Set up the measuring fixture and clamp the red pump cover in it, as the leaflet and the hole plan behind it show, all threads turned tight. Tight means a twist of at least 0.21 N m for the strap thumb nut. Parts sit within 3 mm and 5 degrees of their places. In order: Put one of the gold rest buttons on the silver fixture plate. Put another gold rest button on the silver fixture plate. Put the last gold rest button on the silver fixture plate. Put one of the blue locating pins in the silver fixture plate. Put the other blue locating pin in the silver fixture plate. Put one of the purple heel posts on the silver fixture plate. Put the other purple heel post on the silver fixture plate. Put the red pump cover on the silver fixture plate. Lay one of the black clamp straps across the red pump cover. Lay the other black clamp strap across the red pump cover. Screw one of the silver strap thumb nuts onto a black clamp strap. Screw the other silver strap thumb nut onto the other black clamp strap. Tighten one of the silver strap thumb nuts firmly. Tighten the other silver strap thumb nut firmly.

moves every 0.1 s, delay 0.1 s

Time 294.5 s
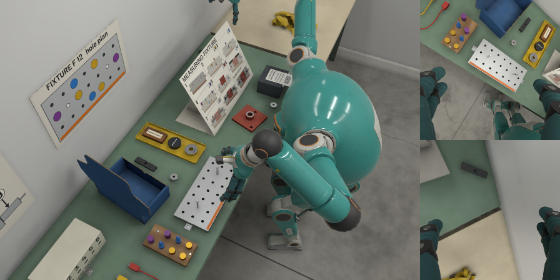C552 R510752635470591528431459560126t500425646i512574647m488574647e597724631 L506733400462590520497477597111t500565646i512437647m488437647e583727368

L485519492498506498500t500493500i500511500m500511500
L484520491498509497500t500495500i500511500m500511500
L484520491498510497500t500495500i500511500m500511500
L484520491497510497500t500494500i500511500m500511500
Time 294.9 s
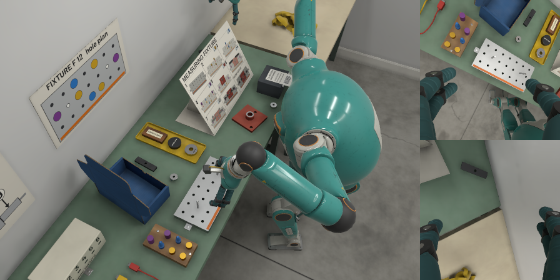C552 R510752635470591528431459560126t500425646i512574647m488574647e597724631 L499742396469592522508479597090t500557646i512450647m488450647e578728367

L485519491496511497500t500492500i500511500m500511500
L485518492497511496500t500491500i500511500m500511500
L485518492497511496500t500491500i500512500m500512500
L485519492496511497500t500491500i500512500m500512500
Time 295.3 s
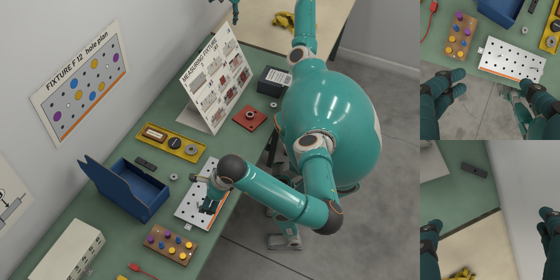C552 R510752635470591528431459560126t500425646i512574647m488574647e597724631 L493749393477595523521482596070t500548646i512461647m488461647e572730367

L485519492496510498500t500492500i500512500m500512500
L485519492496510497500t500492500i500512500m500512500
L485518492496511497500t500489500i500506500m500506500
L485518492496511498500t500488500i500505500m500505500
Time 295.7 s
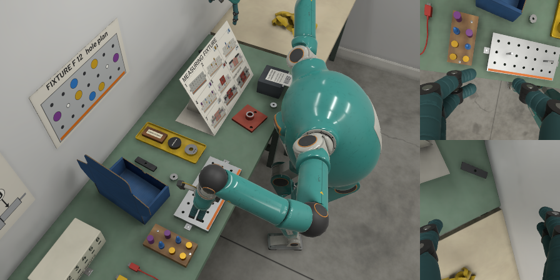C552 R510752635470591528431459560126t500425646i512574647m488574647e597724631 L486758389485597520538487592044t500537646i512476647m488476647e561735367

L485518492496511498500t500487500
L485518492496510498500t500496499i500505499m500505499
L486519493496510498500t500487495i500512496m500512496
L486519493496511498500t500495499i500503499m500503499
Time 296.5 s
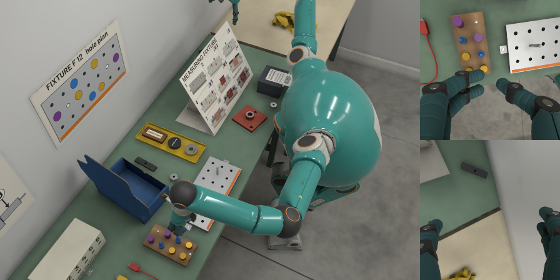C552 R510752635470591528431459560126t500425646i512574647m488574647e597724631 L474775382496599511565494576021t500520645i512482646m488482646e546744370

L487518494496510499500
L487519493496511499500
L487520493496511499500
L487520494495511500500
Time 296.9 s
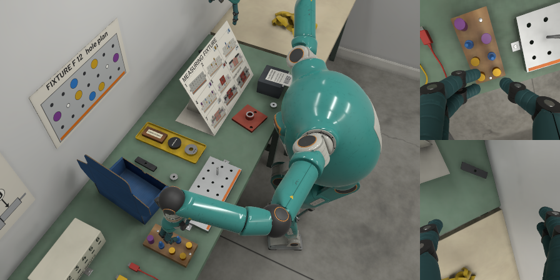C552 R510752635470591528431459560126t500425646i512574647m488574647e597724631 L469782379499600506575496566026t500522645i512479647m488479647e542747372

L488522494496510500500e493506504
L488523493497508500500e493505504
L490521494497505500500
L493519496498503500500
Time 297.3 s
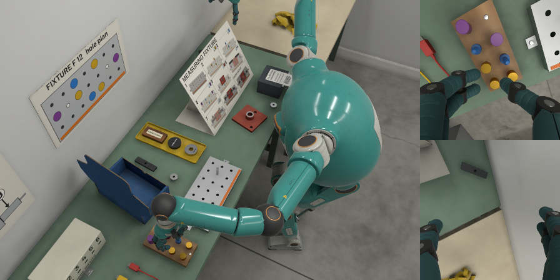C552 R510752635470591528431459560126t500425646i512574647m488574647e597724631 L464792376500600501584499555026t500522645i512479647m488479647e537750374

L496516498
L499512499
L500506500
hold
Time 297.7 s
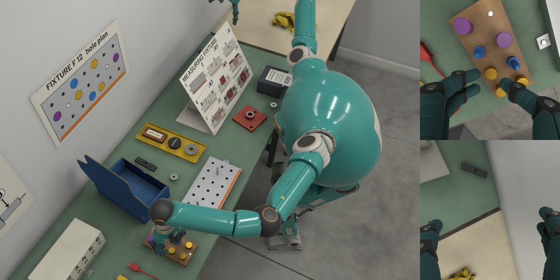C552 R510752635470591528431459560126t500425646i512574647m488574647e597724631 L462798376500600500585500553026t500522645i512479647m488479647e536752374

hold
L500500500
L500501500
L502505500
L504510501
L503514501
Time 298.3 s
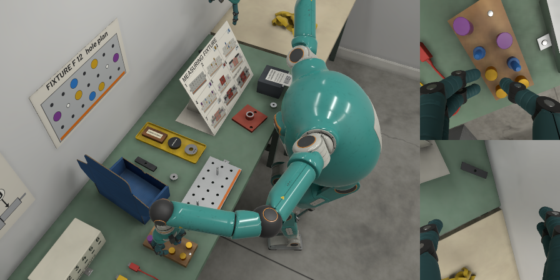C552 R510752635470591528431459560126t500425646i512574647m488574647e597724631 L463799376500600500585500553026t500522645i512479647m488479647e537753374

L500517500
L500516500
L500512500
L500506500
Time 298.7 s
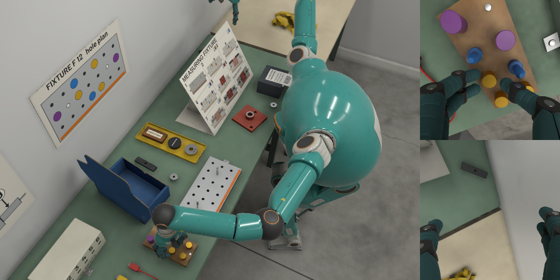C552 R510752635470591528431459560126t500425646i512574647m488574647e597724631 L463807376500600500584500554026t500522645i512479647m488479647e538755373

hold
hold
L500502499t500496500i500504500m500504500
L501503499t500495500i500505500m500505500
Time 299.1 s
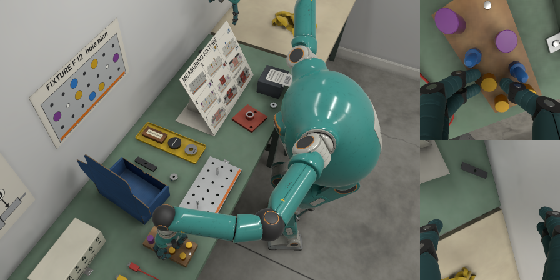C552 R510752635470591528431459560126t500425646i512574647m488574647e597724631 L463808376500600500584500554024t500521645i512480647m488480647e538755373

Li500505500m500505500
Lt500495500i500505500m500505500
Lt500495500i500505500m500505500
Lt500501500i500505500m500501500
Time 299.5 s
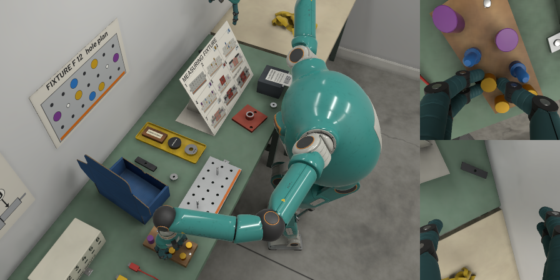C552 R510752635470591528431459560126t500425646i512574647m488574647e597724631 L464808376500600500584500554015t500517646i512485647m488484647e538755373

Lt500497499i500502499m500503499
Lt500492497i500505498m500506498
L500499500t500488495i500507497m500508497
L500497500i500507497
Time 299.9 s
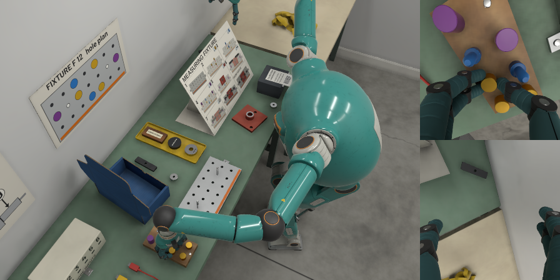C552 R510752635470591528431459560126t500425646i512574647m488574647e597724631 L464808376500600500584500554013t500516646i512486647m488485647e538755373

L500491500t500489496i500508497m500509497
L500485500m500510496
L500477501
L502471503499501502500
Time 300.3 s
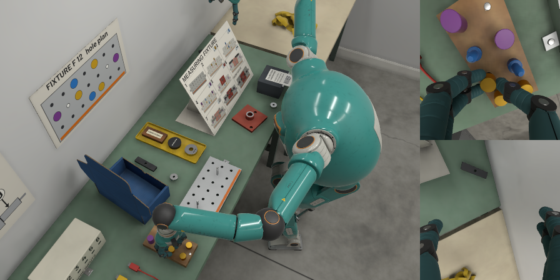C552 R510752635470591528431459560126t500425646i512574647m488574647e597724631 L464802376500600500584500553012t500515645i512486647m488486647e538753373

L506472510497503505500
L510477517495504508500
L513482525494506511500
L517487533493508512500
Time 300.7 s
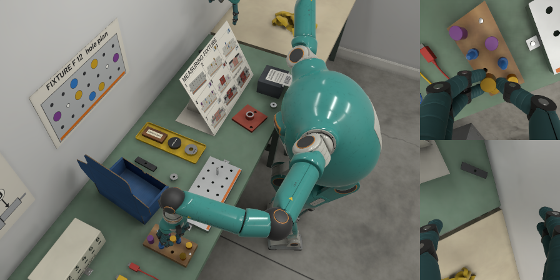C552 R510752635470591528431459560126t500425646i512574647m488574647e597724631 L466792381491599495586511549012t500515645i512486647m488486647e543749371

L521492541495510509500
L524495546497512505500
L524498547499512502500
L523501546501511499500
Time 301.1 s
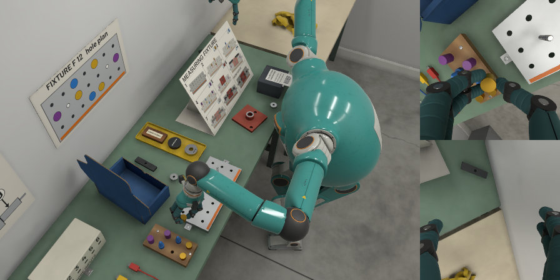C552 R510752635470591528431459560126t500425646i512574647m488574647e597724631 L475789399477597490591525534012t500515645i512486647m488486647e553743368

L521503544503511493500e486504505
L519505542504511488500e477509508
L516507536504509486500
L513511529503507486500
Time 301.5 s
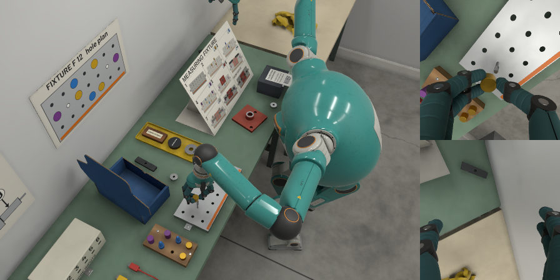C552 R510752635470591528431459560126t500425646i512574647m488574647e597725631 L485790418487599497597513519012t500515645i512486647m488486647e548744369

L509517520502504490500
L506521513501502494500
L503522506
L501519501
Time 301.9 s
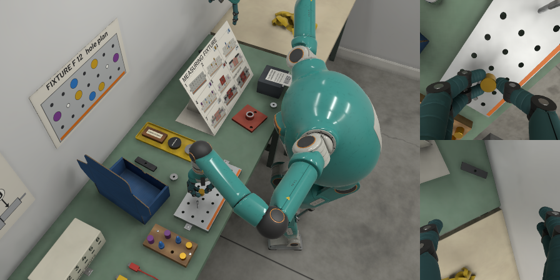C552 R510752635470591528431459560126t500425646i512574647m488574647e597725631 L489799426500600500599500514012t500515645i512486647m488486647e540751372

L500511499
hold
L500500500
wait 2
L501501501501500501500
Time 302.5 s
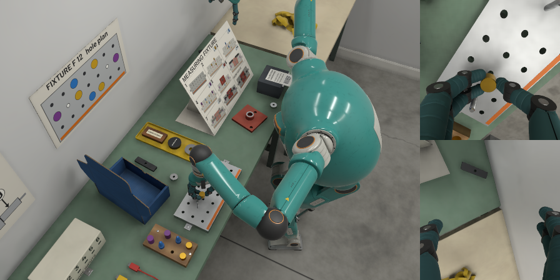C552 R510752635470591528431459560126t500425646i512574647m488574647e597725631 L489802426500600500599500514012t500515645i512486647m488486647e540752372

L502502501501500502500
L502503501
L501504500
L500506500
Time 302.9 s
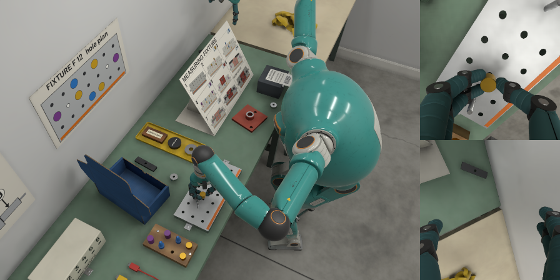C552 R510752635470591528431459560126t500425646i512574647m488574647e597725631 L489803426498600501599502514012t500515645i512486647m488486647e541751371

L500506500
L500507500
L500507500
L500507501
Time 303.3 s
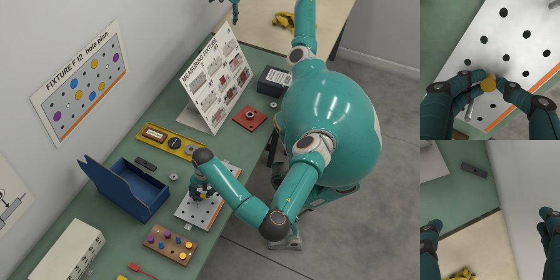C552 R510752635470591528431459560126t500425646i512574647m488574647e597725631 L489806426498600501599501514012t500515645i512486647m488486647e542752371

L500506501
hold
hold
Lt500492497i500506498m500507498
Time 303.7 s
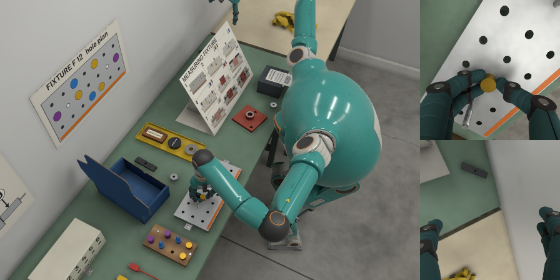C552 R510752635470591528431459560126t500425646i512574647m488574647e597725631 L489808426498600501599502514012t500515645i512486647m488486647e541753371

L499500500t500497499i500502499m500502499
L499499500t500501500i500499500m500499500
L500497500t500502500i500498500m500498500
L500492500t500503500i500497500m500497500
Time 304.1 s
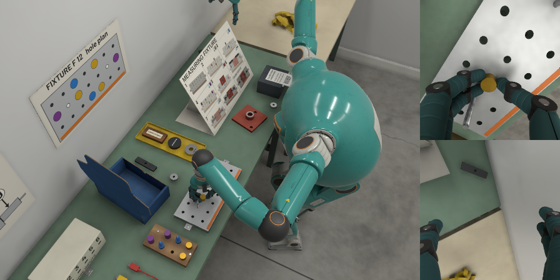C552 R510752635470591528431459560126t500425646i512574647m488574647e597725631 L489808426499600501599501514015t500517646i512485647m488484647e541753371

L500485500t500504500i500496500m500496500
L500477500t500504500i500494500m500496500
L500471498i500496500
L498473491500499500500
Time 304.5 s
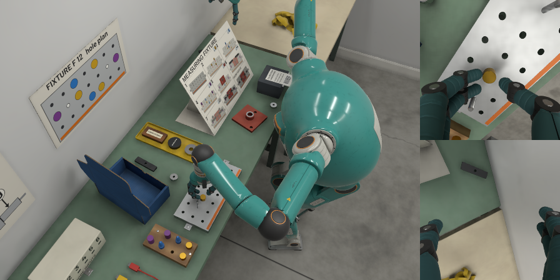C552 R510752635470591528431459560126t500425646i512574647m488574647e597725631 L489800426498600501599502514024t500521646i512480647m488480647e541751371

L495478481500498500500
L490485467500496500500
L487489457500494500500
L485493451500493499500
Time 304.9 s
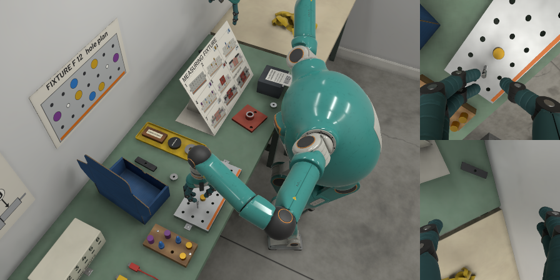C552 R510752635470591528431459560126t500425646i512574647m488574647e597725631 L485791413498600501598502520026t500522646i512479647m488479647e546746370

L485497448499492499500
L485500448499492500500
L485502448499492500500
L484507449500492500500
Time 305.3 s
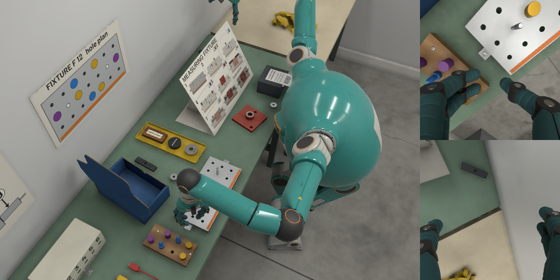C552 R510752635470591528431459560126t500425646i512574647m488574647e597725631 L479790390499600500595501532026t500522646i512479647m488479647e550745368

L485513452500493500500e496501501
L488519460499494500500e495503501
L491524471499495500500
L495527484
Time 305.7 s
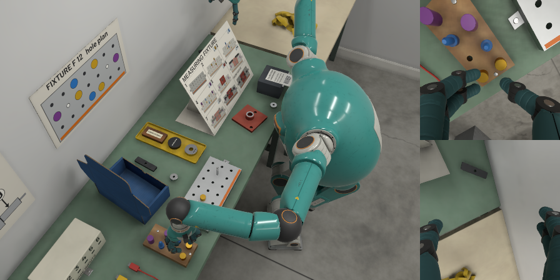C552 R510752635470591528431459560126t500425646i512574647m488574647e597724631 L474797374500600501592500540026t500522646i512479647m488479647e548746369

L498525493
L499520499
L500514501
L500507500
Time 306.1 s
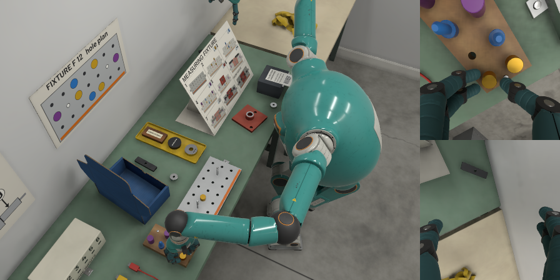C552 R510752635470591528431459560126t500425646i512574647m488574647e597724631 L473807371500600500591500541026t500522646i512479647m488479647e548750368

hold
hold
hold
L500501500t500495500i500506500m500506500
L501502500
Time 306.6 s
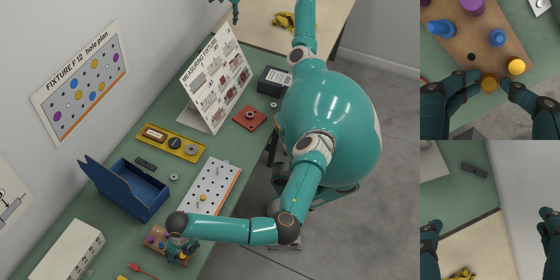C552 R510752635470591528431459560126t500425646i512574647m488574647e597724631 L473808371500600500591500541024t500521646i512480647m488480647e548750368

Lt500495500i500506500m500506500
Lt500495500i500506500m500506500
Lt500499500i500506500m500503500
Lt500497499i500502499m500503499
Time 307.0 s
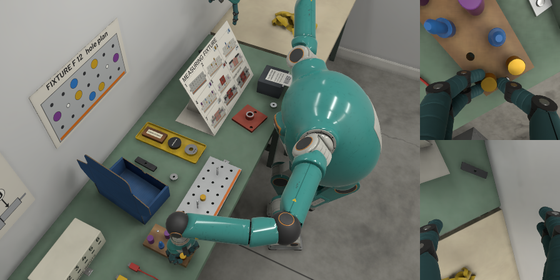C552 R510752635470591528431459560126t500425646i512574647m488574647e597724631 L473808371500600500591500541015t500517646i512486648m488485648e548750368

L500500500t500493497i500504497m500505497
Lt500488495i500507496m500508496
L500498500t500488495i500508497m500508497
L500496500m500508497
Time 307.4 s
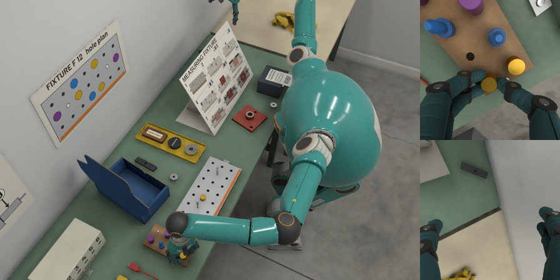C552 R510752635470591528431459560126t500425646i512574647m488574647e597724631 L473808371500600500591500541013t500516645i512486646m488486646e548750368

L500492500
L500487500
L501481502500499500500
L503477506500498500500
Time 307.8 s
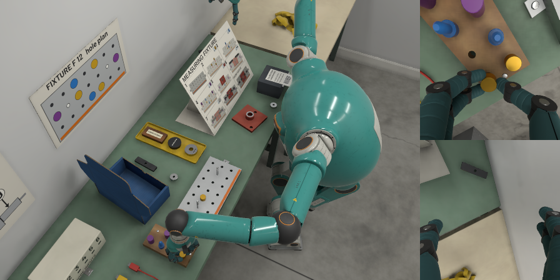C552 R510752635470591528431459560126t500425646i512574647m488574647e597724631 L473804371500600500591500541012t500516645i512486647m488486646e548749368

L508478516500495500500
L513483527500492500500
L517488535500488500500
L519492538500484500500
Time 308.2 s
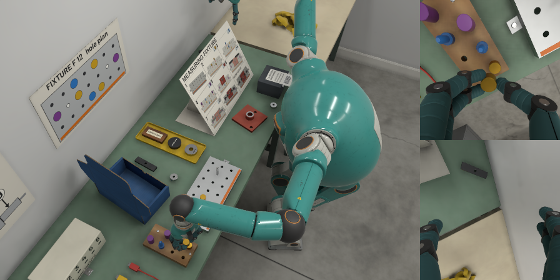C552 R510752635470591528431459560126t500425646i512574647m488574647e597724631 L478795382499600500586501552012t500516645i512486647m488486646e552745367

L519495540500482500500
L519497541500481500500
L519498541501481500500
L519499540501482499500
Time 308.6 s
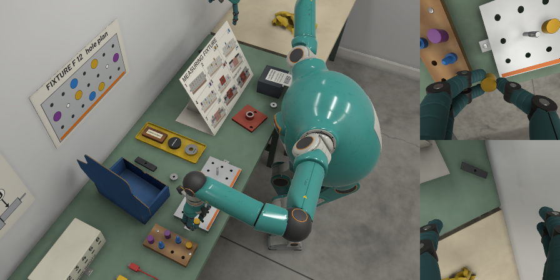C552 R510752635470591528431459560126t500425646i512574647m488574647e597724631 L486793397499600499571501571012t500516645i512486647m488486646e554743367

L520500540501482499500
L520501541500481500500
L519501541500481500500
L519502541501482500500e485504506
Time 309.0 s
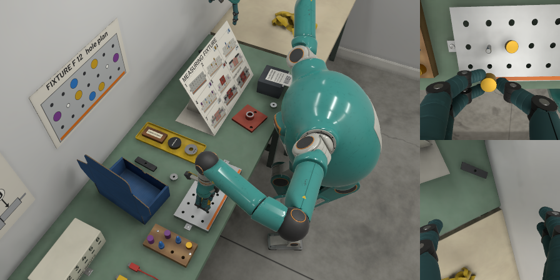C552 R510752635470591528431459560126t500425646i512574647m488574647e597724631 L496793417500600499546501589012t500516645i512486647m488486646e551744368

L519504541501482500500e484504506
L519507540500482500500
L517510536500485500500
L515513531501490500500
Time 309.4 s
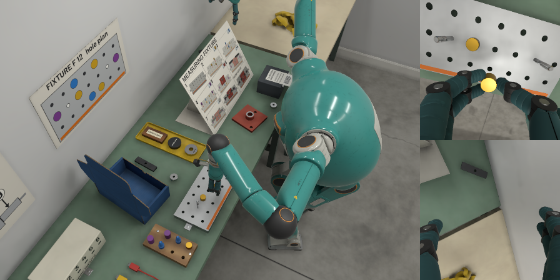C552 R510752635470591528431459560126t500425646i512574647m488574647e597724631 L503796433499600499525501597012t500516645i512486647m488486646e545746370

L509515520501494500500
L504516509
L501510503
hold
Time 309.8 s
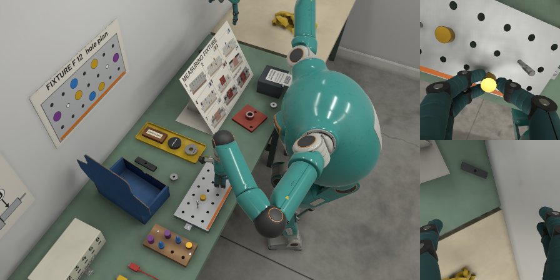C552 R510752635470591528431459560126t500425646i512574647m488574647e597724631 L506802440499600500517500598012t500516645i512486647m488486646e539750373

hold
L501501499500500498500
L501501499499500497500
L500501499499500496500
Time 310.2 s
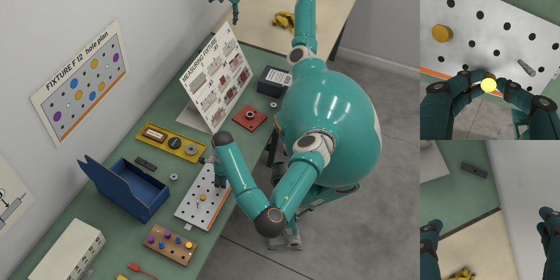C552 R510752635470591528431459560126t500425646i512574647m488574647e597724631 L507802440501600500517500598012t500516645i512486647m488486646e539750373

L500501499
L500503499500500499500
L500504500
L500505500
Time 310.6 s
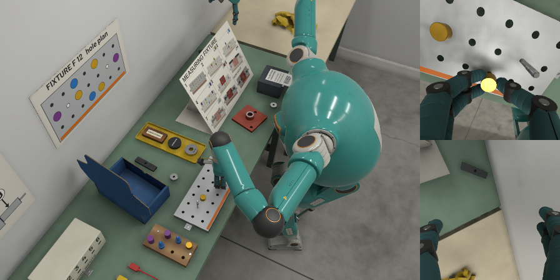C552 R510752635470591528431459560126t500425646i512574647m488574647e597724631 L507803440504600499518500598012t500516645i512486647m488486646e538751373

L500506500
L500507500
L500507500
L500507500
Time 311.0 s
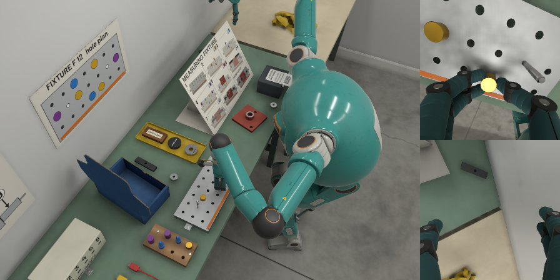C552 R510752635470591528431459560126t500425646i512574647m488574647e597724631 L507806440504600499517500598012t500516645i512486647m488486646e538753373

L499506500
hold
L499501501
hold
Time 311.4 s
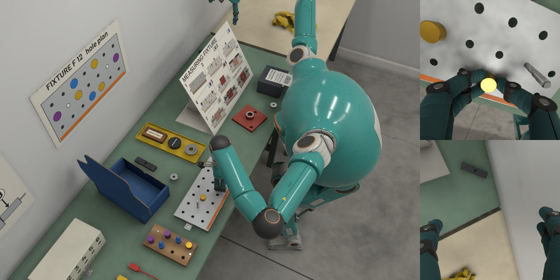C552 R510752635470591528431459560126t500425646i512574647m488574647e597724631 L507808440504600499518500598012t500516645i512486646m488486646e538753373

hold
Lt500495499i500504499m500504499
L499500500t500500501i500501500m500501500
L499499500t500501500i500498500m500499500
L499498501t500502500i500497500m500497500
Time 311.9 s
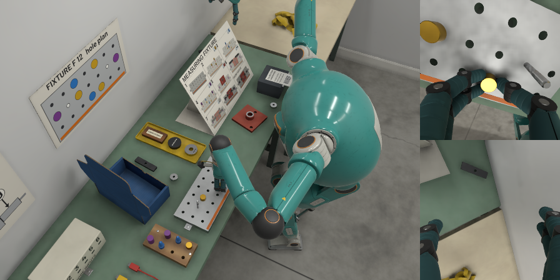C552 R510752635470591528431459560126t500425646i512574647m488574647e597724631 L507808440504600499518500598014t500517646i512486647m488486647e538753373

L500493501t500503499i500496500m500496500
L500487500t500505500i500495500m500495500
L498482496t500503500
L496479490500500502500t500502500
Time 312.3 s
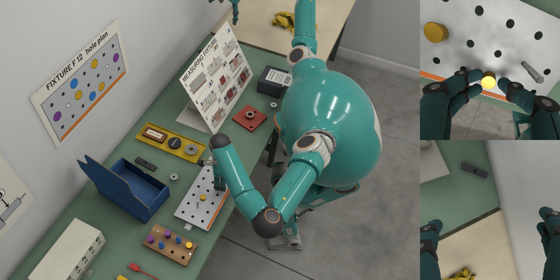C552 R510752635470591528431459560126t500425646i512574647m488574647e597724631 L507805440504600499517500598021t500520645i512482647m488481647e538752373

L491481478499500507500
L485486467498500511500i500499500
L481490459497500513500
L479494455496500513500
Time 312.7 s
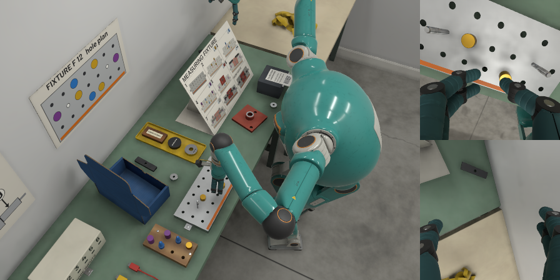C552 R510752635470591528431459560126t500425646i512574647m488574647e597724631 L501796429492600497517504598026t500522645i512479647m488479647e551743368

L478496453496500509500
L477498452496500505500
L476500452
L476502452499499498500
